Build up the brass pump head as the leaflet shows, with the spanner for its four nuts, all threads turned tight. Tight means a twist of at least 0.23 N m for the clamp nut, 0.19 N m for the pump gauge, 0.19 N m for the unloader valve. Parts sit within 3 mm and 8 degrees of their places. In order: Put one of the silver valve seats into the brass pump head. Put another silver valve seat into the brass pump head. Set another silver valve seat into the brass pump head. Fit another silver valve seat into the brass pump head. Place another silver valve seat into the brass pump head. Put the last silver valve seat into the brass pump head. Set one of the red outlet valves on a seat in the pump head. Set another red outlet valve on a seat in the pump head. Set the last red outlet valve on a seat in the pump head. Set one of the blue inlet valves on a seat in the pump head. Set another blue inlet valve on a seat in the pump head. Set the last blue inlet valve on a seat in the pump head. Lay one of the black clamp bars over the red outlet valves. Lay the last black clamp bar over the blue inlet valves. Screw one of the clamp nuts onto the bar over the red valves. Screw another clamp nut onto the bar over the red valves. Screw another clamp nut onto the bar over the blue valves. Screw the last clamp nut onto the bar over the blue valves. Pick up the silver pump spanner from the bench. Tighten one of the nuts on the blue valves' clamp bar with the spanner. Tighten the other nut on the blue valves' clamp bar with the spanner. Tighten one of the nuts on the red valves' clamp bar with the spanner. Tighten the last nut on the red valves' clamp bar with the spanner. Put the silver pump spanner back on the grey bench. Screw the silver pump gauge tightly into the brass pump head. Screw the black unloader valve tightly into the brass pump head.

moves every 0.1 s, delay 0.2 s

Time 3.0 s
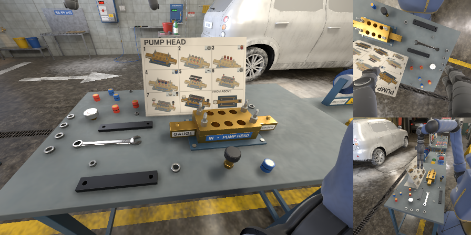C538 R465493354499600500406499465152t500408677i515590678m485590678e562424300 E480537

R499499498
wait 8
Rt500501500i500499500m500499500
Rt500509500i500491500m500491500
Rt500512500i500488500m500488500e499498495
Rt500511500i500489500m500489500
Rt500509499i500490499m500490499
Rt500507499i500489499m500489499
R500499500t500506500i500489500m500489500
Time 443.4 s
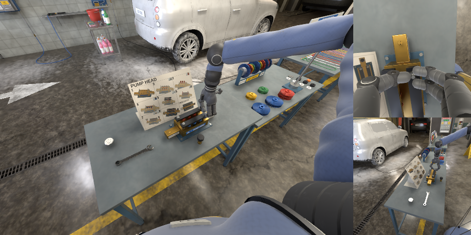C547 R544649401500600500528500404003t500485658i515510660m485512660e636525359 E485546

R499499498500548500500
R499499498500550500500e502506500
R499499498500551500500
R499499498500550500500
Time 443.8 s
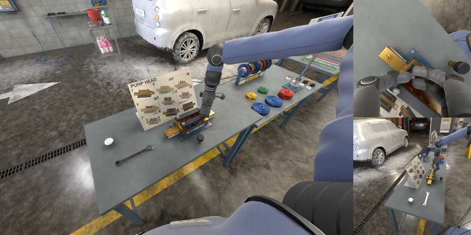C547 R545649401500600500460500408003t500485658i515510660m485512660e637526359 E485546

R499499498500550500500e505510499
R498499498500550500500e502507500
R498499498500550500500
R498499499500550500500e502507500
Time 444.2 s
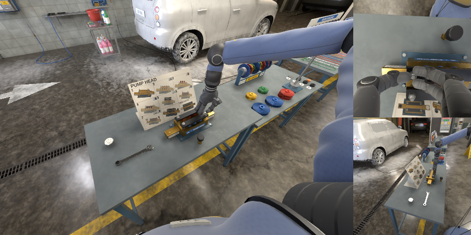C547 R545649401500600500409500458003t500485658i515510660m485512660e638529359 E485546

R498499499500551501500
R498499499500551500500e504505499
R498499499500550500500
R498499499500550500500t500505498m500494497
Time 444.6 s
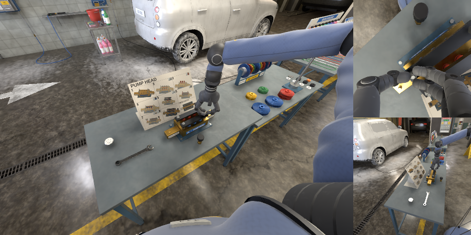C547 R545649401500600500404500528003t500485658i515510660m485511660e639531359 E485546

R498499499500550500500e504508499
R498499499500550500500e500501500
R498499499500545500500e498492500
R498499500501537500500t500504498i500497498m500496497e500492499
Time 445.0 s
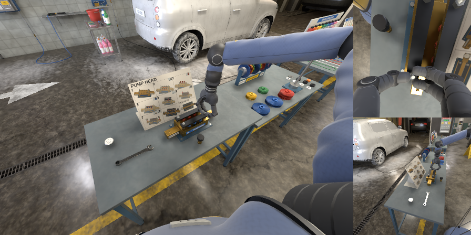C547 R545649400500600500447500585003t500485658i515510660m485511660e639533359 E485546

R498499500501522500500t500501499i500499499m500498499
R499499500500509500500t500499500i500501500m500501500
Rt500498500i500503500m500503500
R499499499t500497500i500504500m500504500
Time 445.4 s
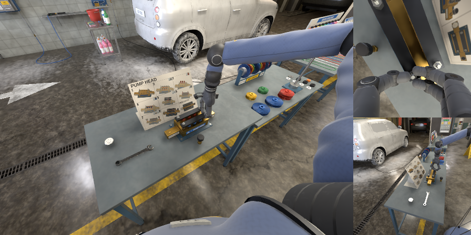C547 R545649400500600500496500600003t500485658i515510660m485511660e638530359 E485546

Rt500496500i500505500m500505500
Rt500496500
Rt500499500i500504500m500503500
Ri500503500
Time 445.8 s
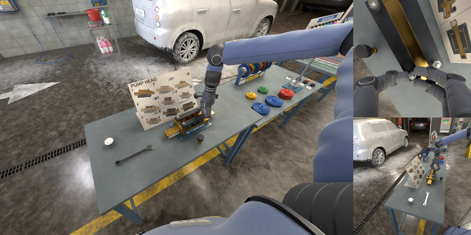C547 R544649400500600500498500600010t500482658i515513660m485515660e638531359 E485546

hold
hold
hold
R500497499500486500500
R500496499500471500500e500496499
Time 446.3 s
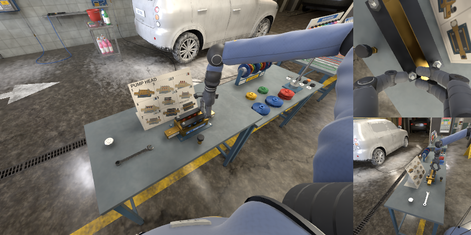C547 R544649400500600500498500600014t500481658i515517660m485517660e638531359 E485546

R500496499500459500500e500494499
R499497499501453500500e500495499
R499497499501450500500
R500498499500449500500e500496499
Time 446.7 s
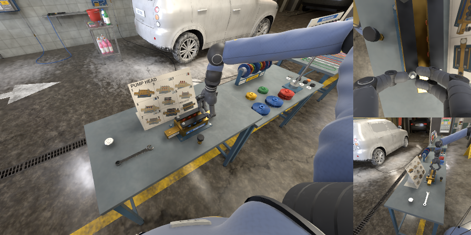C547 R545648400500600500455500589014t500481658i515517660m485518660e638529358 E485546

R500499499500449500500
R500499500500449500500
R499498500501450499500e497495501
R499498500501450499500
